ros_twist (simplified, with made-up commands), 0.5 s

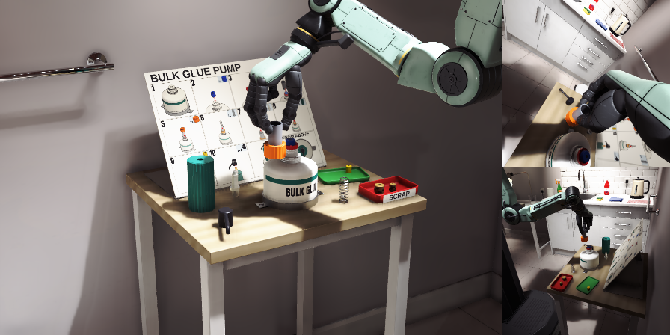R 495 189 206, 1 1 -100, 20 98 1, 20, tips 19 37 149, 31 77 150, 8 75 149, -13 51 67. Camera -647 963 607, 80 -50 -34, -53 -85 -1

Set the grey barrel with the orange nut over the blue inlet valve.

twist: {linear: {x: 0.095, y: -0.138, z: 0.042}, angular: {x: -0.01, y: 0.00, z: 0.45}}
gripper: {position: 0.005}
thumb: {thumb_x: 0.000, thumb_y: 0.000, thumb_z: 0.000}
index: {index_x: -0.001, index_y: -0.002, index_z: -0.001}
middle: {middle_x: 0.000, middle_y: 0.000, middle_z: 0.000}
ring: {ring_x: 0.000, ring_y: 0.000, ring_z: 0.000}
